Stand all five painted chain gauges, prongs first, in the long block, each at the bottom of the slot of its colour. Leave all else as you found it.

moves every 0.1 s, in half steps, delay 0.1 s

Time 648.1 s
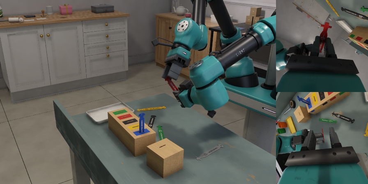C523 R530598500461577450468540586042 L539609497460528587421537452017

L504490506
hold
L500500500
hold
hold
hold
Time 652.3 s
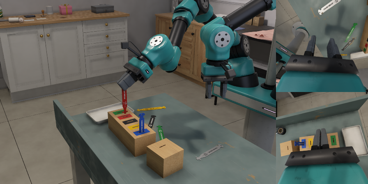C523 R486598483428558461452500588002 L568604474503599490400504505036

L503498499
hold
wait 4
R500506500
R499512497
R499512497
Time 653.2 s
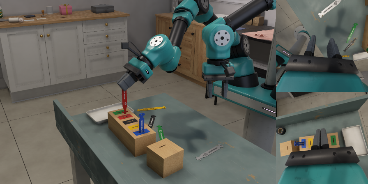C523 R486599483428558461452500588002 L568604473503599486400504508036

R500510500499500502500
R500512500
R500514500
R500514500
R500514500
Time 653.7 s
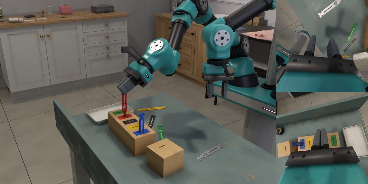C523 R486602483428557461453500588002 L568604473503599486400504508036

R501510498
hold
hold
hold
R500514500
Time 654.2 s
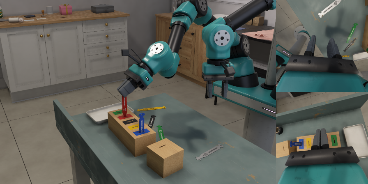C523 R486604483428557461452500588002 L568604473503599486400504508036

R500528500
R500538500
R501540503
R499538502
R500526500
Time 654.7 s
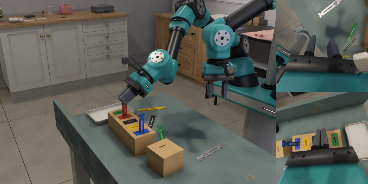C523 R486613483428557461453500588002 L568604473503599486400504508036

R501520498
R500516500
R500510500
R500508500501500498500
hold
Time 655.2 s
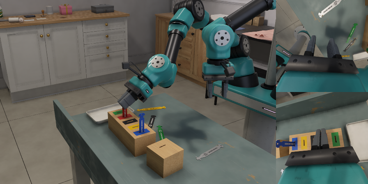C523 R486616483427557461453500588002 L568604473503599486400504508036

hold
R502504501500500500520
R500500500
R500498500
hold
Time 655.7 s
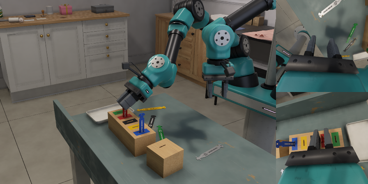C523 R486616483427557461453500588019 L568604473503599486400504508036

hold
hold
hold
hold
hold
hold
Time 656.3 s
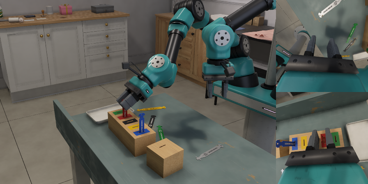C523 R486616483428557461453500588022 L568604473503599486400504508036

R517476512501498498520 L500500500500500500491
R532448527 L496502500
R535428548498500495500 L478512510500502500500
R532424567496502489500 L454526519501504498500
R520424583490508483500 L430536530498506499500
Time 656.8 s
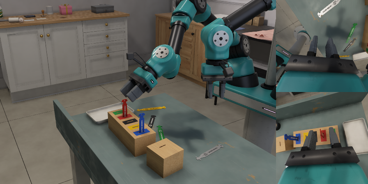C523 R491607489429558460452501588042 L566605474503599486400504509027

R510432590486514476500 L417544535498508499500
R501434597481520474500 L409546538499508502500
R498438598477522472500 L409548536498506504500
R493440600475524472500 L409550538498506504500
R491442599475524473500 L409550538498506504500
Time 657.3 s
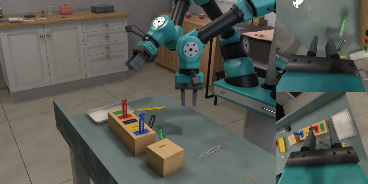C523 R494586516437567460469526591042 L541618484502599485401504515027

R492446593474522475500 L409552538498506505500
R492452582477520479500 L411552537498504505500
R493468556484514486500 L423554531498502505500
R497482531492508494500 L436552526498502505500
R498492514496504498500 L458542516
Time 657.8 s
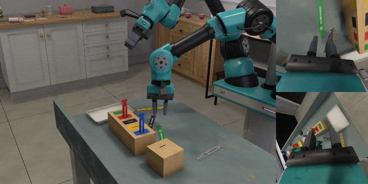C523 R492574536443569456491549587042 L518632494497599483402501519027

L482530507
L495516502500500500500
L498504499
hold
hold
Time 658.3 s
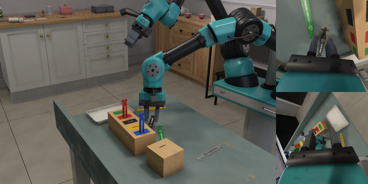C523 R491574538442569456493549587042 L514638495497598483402500519027

L496518509
L491536516
L492540514
L497526503
L500516500500502500500
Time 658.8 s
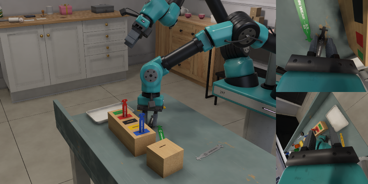C523 R491574538442569456492549587042 L512644498497598483402500519027

hold
hold
L500506500500500500473
hold
hold
hold
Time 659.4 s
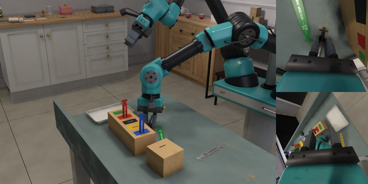C523 R491574538442569456492549587042 L512645498496598483402499520018

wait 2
L503500499
L503488499
L503468499500498500500
L510446498504496502500
R515502491501498498500 L524438495516484503500
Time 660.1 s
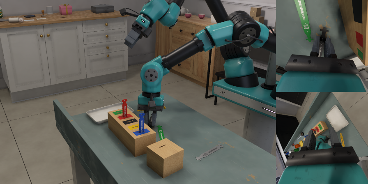C523 R491574538442569456492549587042 L513642498496598483402500520017

R539508476503492499500 L541438496537464501500
R564514460505488498500 L550448496551452499500
R582518449506484496500 L549454498558450497500
R595522439506480496500 L548460500563452495500
R598524436505480498500 L546462501566454494500
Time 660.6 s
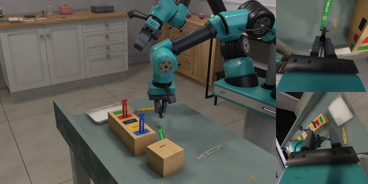C523 R504576530447571453486547587042 L523627497495599516401498486017

R593526438505482498500 L543462502568458495500
R594528437508480497500 L546460501570462496500
R579536436508482497500 L542460499568466495500
R560548433508486497500 L542458499566470494500
R529556439505490498500 L535464500550480496500
